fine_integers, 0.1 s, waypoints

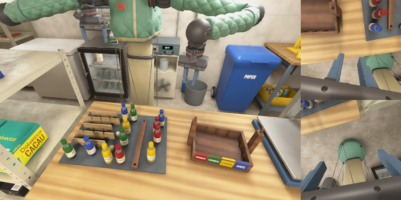R 488 -97 398, 0 0 -100, 0 -100 0, 110. L 687 430 297, 0 0 -100, -34 -94 0, 30. Base. Camera 1276 359 643, -77 -14 -62, -18 98 -1
48776,-9666,39791,31405,-4,-28,11000,68678,42978,29680,-30919,5459,-27,3016,0,0,0

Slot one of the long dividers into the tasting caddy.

48758,-9595,39807,31407,-1,-13,11000,70188,33743,25750,-30048,9185,29,3016,-25,-53,-2
